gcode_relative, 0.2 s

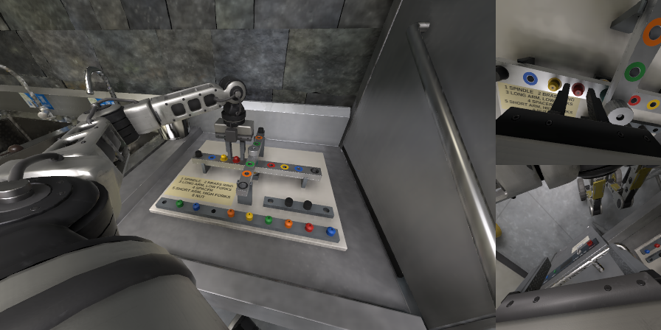R 210 -280 297, 0 0 -100, 0 100 0, 110. L 434 383 94, 1 0 -100, 47 -88 0, 32. Base. Head 40 38. Camera 106 56 414, 60 51 -62, 64 -77 0

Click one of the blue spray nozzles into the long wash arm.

T2 G91 G1 X-11.5 Y-1.8 Z16.5 A0.0 B0.0 C0.0 S35.1
